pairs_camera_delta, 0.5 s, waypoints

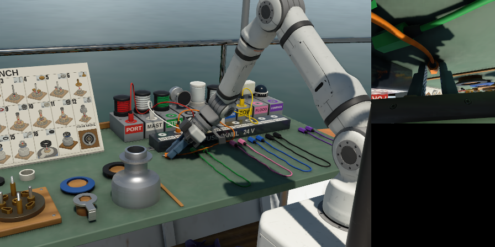R -46 93 1405, -72 69 12, 16 33 -93, 20. Camera 1429, 3 -94 -34

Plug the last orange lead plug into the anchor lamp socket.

position x=+2 y=-12 z=-7 rotation rx=+0.7 ry=+0.1 rz=+0.4 grip=-19
